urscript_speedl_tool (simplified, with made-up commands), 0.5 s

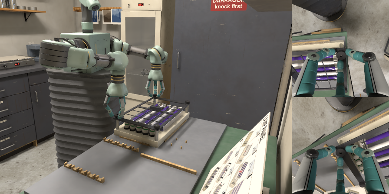R -123 392 962, -3 100 -4, 100 3 3, 32, tips 0 -24 147, 21 12 147, -21 12 146. L 62 392 1286, 0 100 0, 8 0 100, 32, tips 0 24 147, 21 -12 147, -21 -12 147. Base. Camera 1359, 1 30 95, 100 -2 0

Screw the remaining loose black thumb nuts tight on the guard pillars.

right: speedl(in_tool([0.000, 0.000, 0.000, 0.03, 0.02, 0.69]), a=5)
right: rq_move(216)
right: set_thumb([0.000, 0.003, 0.000])
right: set_index([0.000, 0.001, 0.000])
right: set_middle([0.009, -0.004, 0.000])
left: speedl(in_tool([0.000, 0.000, 0.001, -0.01, 0.00, 0.70]), a=5)
left: rq_move(219)
left: set_thumb([0.000, 0.002, 0.000])
left: set_index([-0.007, 0.004, 0.000])
left: set_middle([0.010, 0.006, 0.000])
set_base([0.000, 0.000, 0.000])
